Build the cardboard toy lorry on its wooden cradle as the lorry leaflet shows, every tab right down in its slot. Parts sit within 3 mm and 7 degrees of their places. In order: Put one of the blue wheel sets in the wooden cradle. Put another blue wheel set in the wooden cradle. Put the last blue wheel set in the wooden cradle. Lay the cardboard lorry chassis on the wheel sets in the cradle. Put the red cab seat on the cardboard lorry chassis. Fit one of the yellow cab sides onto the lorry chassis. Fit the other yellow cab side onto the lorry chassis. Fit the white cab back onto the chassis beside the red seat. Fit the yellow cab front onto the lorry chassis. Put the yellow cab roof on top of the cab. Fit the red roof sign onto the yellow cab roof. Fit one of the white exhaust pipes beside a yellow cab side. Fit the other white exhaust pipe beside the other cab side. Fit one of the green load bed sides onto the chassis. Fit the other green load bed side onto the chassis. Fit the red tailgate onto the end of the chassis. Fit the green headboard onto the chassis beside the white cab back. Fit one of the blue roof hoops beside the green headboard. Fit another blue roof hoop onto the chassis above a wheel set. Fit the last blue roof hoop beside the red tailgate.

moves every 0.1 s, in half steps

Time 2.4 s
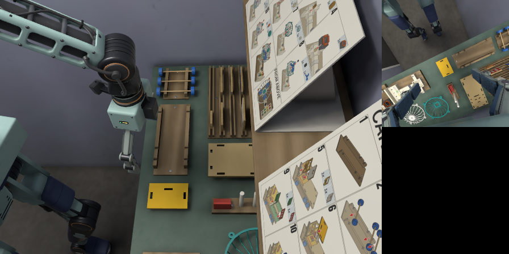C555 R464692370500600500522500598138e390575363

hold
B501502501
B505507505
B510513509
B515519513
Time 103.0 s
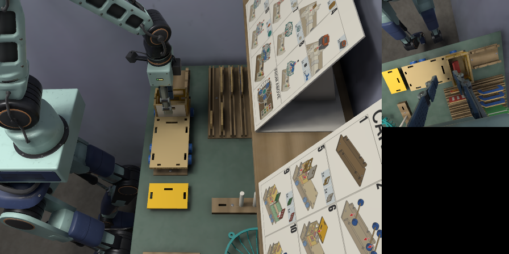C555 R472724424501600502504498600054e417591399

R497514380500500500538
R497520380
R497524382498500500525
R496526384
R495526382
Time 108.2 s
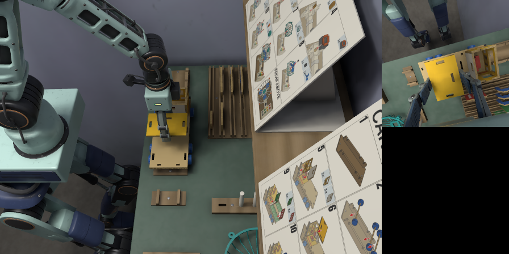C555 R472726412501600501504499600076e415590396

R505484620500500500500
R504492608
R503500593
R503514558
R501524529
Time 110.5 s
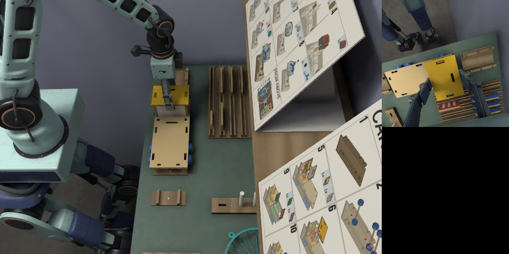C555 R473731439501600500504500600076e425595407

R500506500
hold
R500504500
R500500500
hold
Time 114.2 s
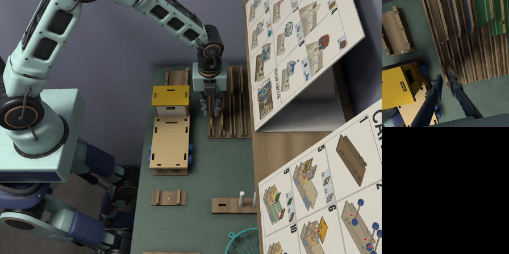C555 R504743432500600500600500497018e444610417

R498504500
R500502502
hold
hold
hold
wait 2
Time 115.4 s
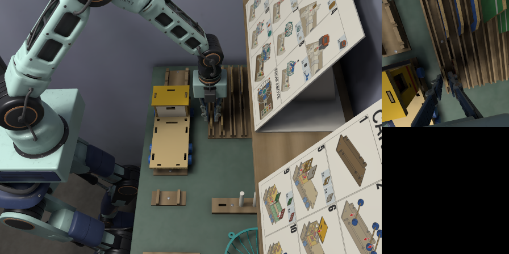C555 R503751431500600500600500496018e447614419

hold
hold
R500500500500500500481
hold
hold
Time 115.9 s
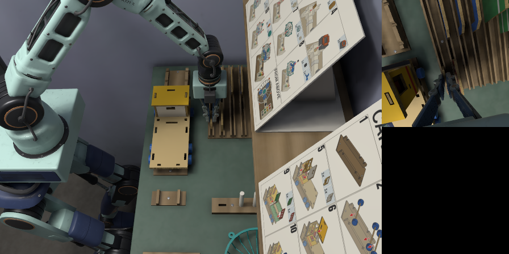C555 R503751431500600500600500496005e448614419

hold
hold
hold
R500484498
R500466500
R495446503500490500500
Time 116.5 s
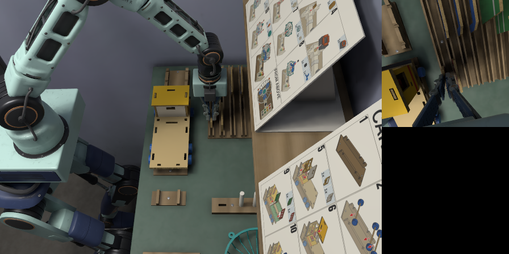C555 R503747431500600501600500496005e446612418

R490434506500476500500
R483428510500460500500
R480426516500446500500
R477430519500438502500
R475434519500434502500
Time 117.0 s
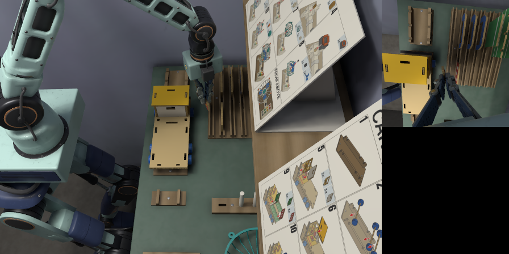C555 R499728435500600501593499536005e435602413

R467444519502432500500
R456456521502432500500
R448470519500432500500
R444480522498432500500
R440490521498432501500
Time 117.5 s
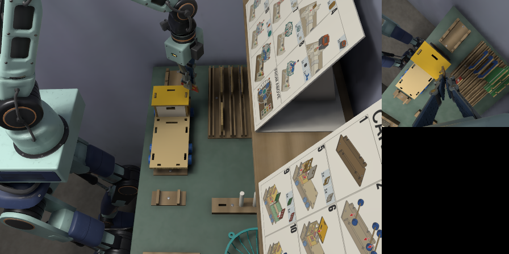C555 R487717440501600501552499585005e423595408

R440496519500436502500
R447500516500444502500
R454502514500456500500
R471514510500472500500
R485524505500482502500
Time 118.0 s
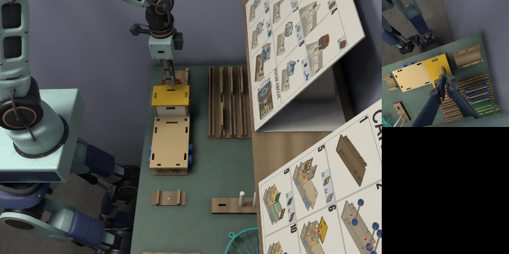C555 R474718444501600500509500600005e417592406

R495522503500490502500
R500512502
hold
hold
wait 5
R498502500
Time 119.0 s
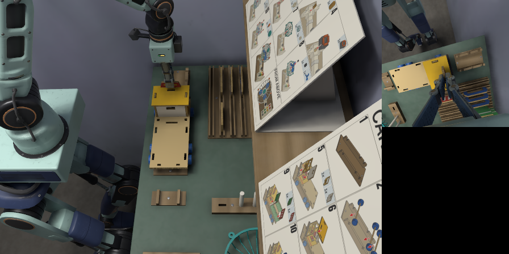C555 R473721445500600500504500600005e419593407

R498506500
R498510500500498500500
R500510500
R500510500
R500510500
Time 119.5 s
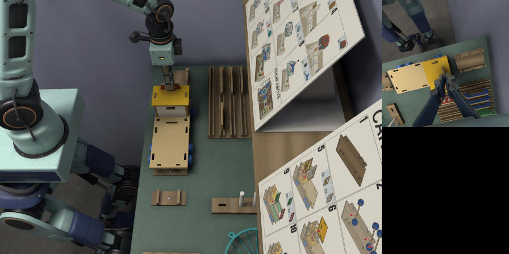C555 R473724444500600500504500600005e420593408

R500508500
R500506500
R500506500
R502506500
R502504500
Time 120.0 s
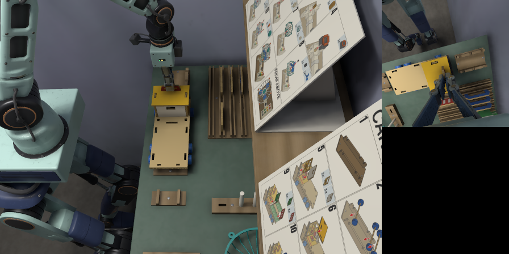C555 R473725445500600500504500600005e421594408

R500500500
hold
hold
hold
hold
hold
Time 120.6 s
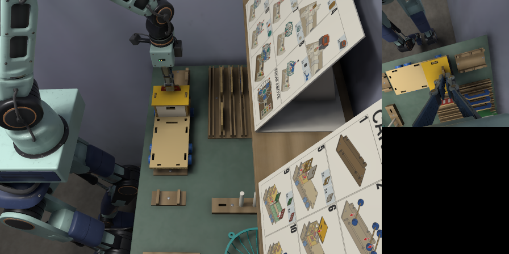C555 R473725445500600500504500600005e421594408

R500500500500500500510
R500500500500500500507
hold
hold
hold
hold
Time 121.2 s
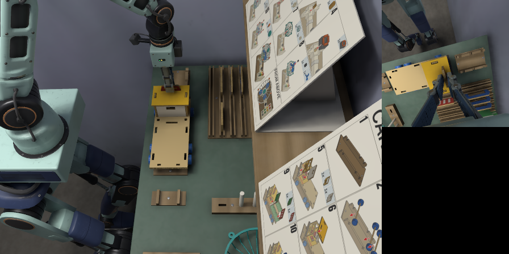C555 R473725445500600500504500600013e421594408

R500484500
R500468498
R503458495500498500500
R508460485504494499500
R517472461511484498500
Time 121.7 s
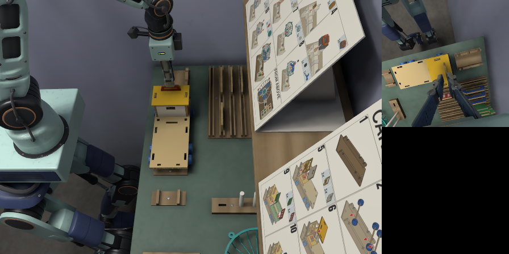C555 R474716442501600503500497600013e416591405

R526488432517474498503
R538500414524466495500
R543506401528458492506
R545510395529456488500
R545512393528456484500
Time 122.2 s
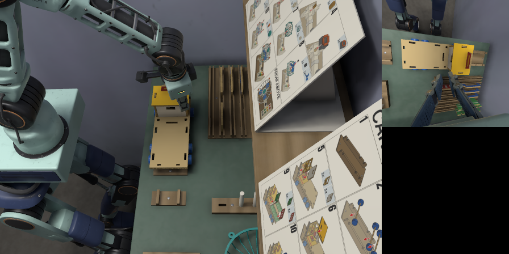C555 R485717417503596527465476591019e416591392

R547512394529456482500
R548512390529454480505
R548514390530456476500
R548516392529458474500
R548516392527460471500
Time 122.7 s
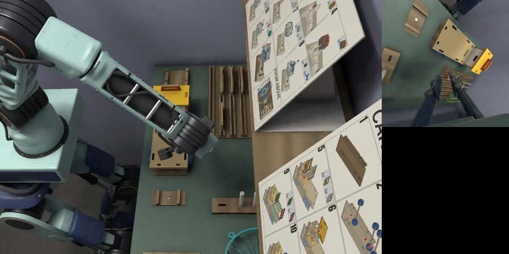C555 R498721387506584554428466560024e430600368

R550518392528462469500
R550518390529464466500
R550520392529466464500
R551524395529468462500
R556528400527468463500
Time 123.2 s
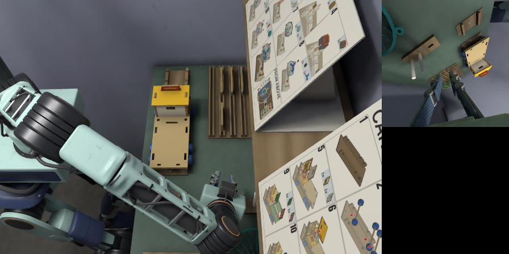C555 R511726358508564577405482524024e439628338

R554532416524474467500
R548534433521480470500
R534532467515486479500
R523528497507492489500
R514518511503498495500
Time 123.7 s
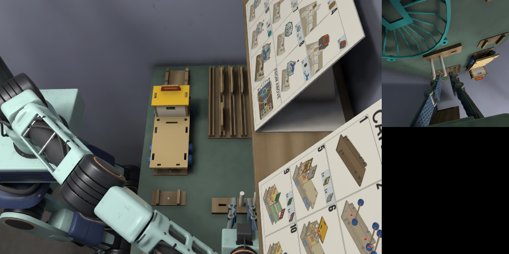C555 R520734346506551586400499508024e448661328

R506508508501500496500
R503504503
hold
hold
hold
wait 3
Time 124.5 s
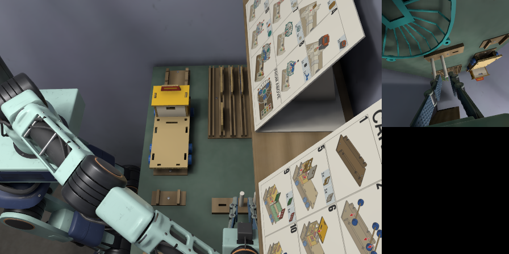C555 R521735347507550586400501508024e448662328

R500504510
R499510520
R500512525
R501512523
R500510518
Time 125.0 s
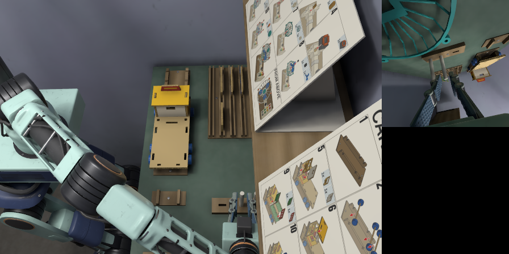C555 R521737352507550586400501508024e448660328

R501508515
R500504508
R501502504
hold
R500500500500500500476
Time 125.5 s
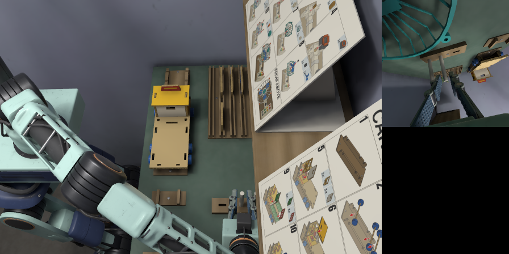C555 R521738354507550586400501508024e448659329

hold
hold
hold
hold
hold
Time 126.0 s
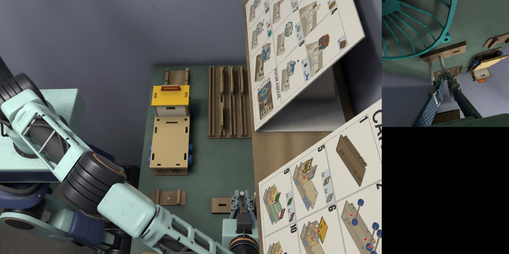C555 R521738354507550586400501508011e448659329

hold
hold
R500486500
R500470502
R489460510
R478460524500498500500
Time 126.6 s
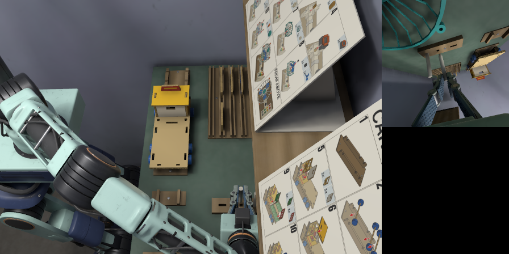C555 R520732355507550586400501508011e447654329

R459468546
R439476568
R426480581502496500500
R421482584
R420482588500496502500e465424525
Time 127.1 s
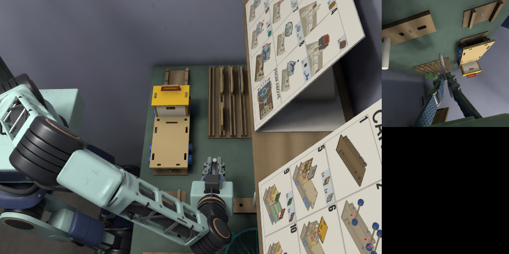C555 R502726375506550586400501506011e436633330

R420482586500496502500
R420484590
R420486588500496500500
R419488586500494500500
R418490590
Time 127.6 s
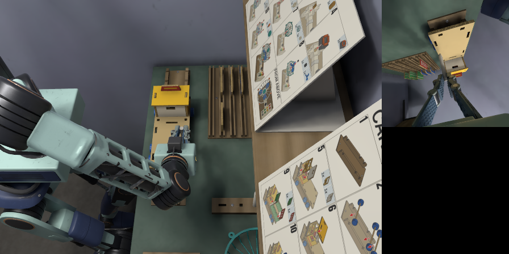C555 R481722399503551586400501503011e427617338

R422490589502496500500
R422488587
R432492579500496502500
R445498567e495482521
R467510546502498500500e507502506
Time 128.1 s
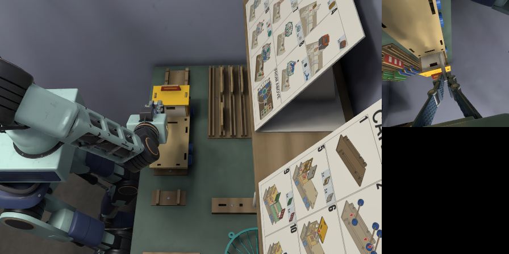C555 R463721420501550586400500501011e422609344

R482520525e513516489
R494518509
R497512503
hold
hold
R500500500
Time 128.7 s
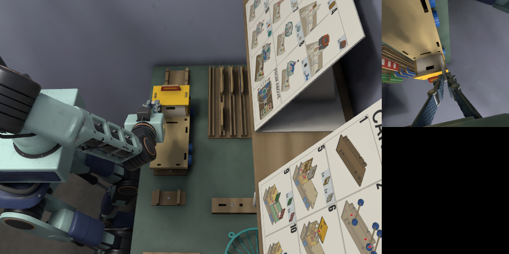C555 R461724423501550587400500501011e424612341

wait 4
R500500502
R501502504
R500504508
R500506508
R501508506
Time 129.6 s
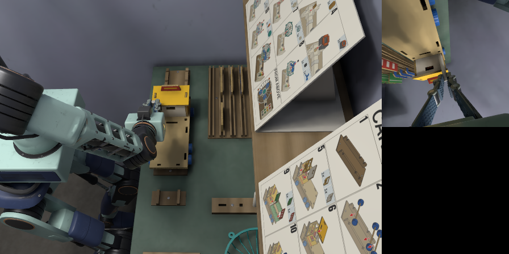C555 R461725424501550587400500501011e425613341

R501508502
R500510500498500500500
R500510500
R500510500
R500510500
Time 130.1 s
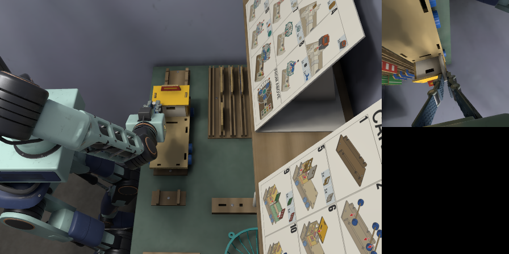C555 R461728424501550586400500501011e427615340

R500510500
R500508500
R500506500
R500506500
hold
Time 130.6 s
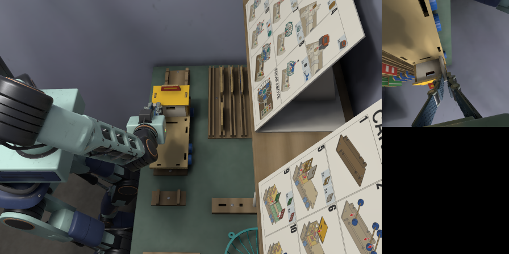C555 R461730425501550586400500501011e428617338

hold
R500502500500500500510
R500502500500500500507
hold
hold
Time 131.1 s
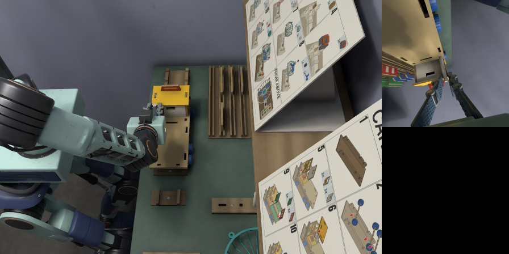C555 R461730424501550587400500501018e428617338

hold
hold
R499492487
R500484473
R504478458
R513478445
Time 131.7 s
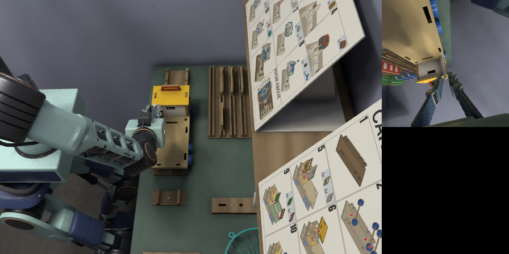C555 R462727419501550586400500501018e425614339

R534486432500502500500
R557496423500502500503
R571504416502504500500
R576506413500504500504
R578508411500504500500
